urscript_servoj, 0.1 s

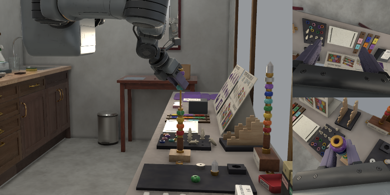R joints 87 36 -100 133 -43 -44 -55, 415 20 1079, 53 53 -66, 68 -73 -3, 27. L joints 17 131 -8 130 -71 37 127, 295 445 1233, 0 0 -100, 0 100 0, 94. Torso joints 656. Base. Camera 409 -1334 1242, -9 98 -15, 100 9 0
servoj([1.5183, 0.6246, -1.7505, 2.3264, -0.7532, -0.7714, -0.9570]) # right
rq_move(181) # right
servoj([0.3005, 2.2901, -0.1413, 2.2664, -1.2429, 0.6512, 2.2133]) # left
rq_move(0) # left
set_torso([0.656])
set_base([0.000, 0.000, 0.0000])

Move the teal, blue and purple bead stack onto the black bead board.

servoj([1.6005, 0.5996, -1.7163, 2.3491, -0.8655, -0.7190, -0.8189]) # right
rq_move(255) # right
servoj([0.3000, 2.2906, -0.1405, 2.2661, -1.2431, 0.6518, 2.2134]) # left
set_base([0.000, 0.000, -0.0006])
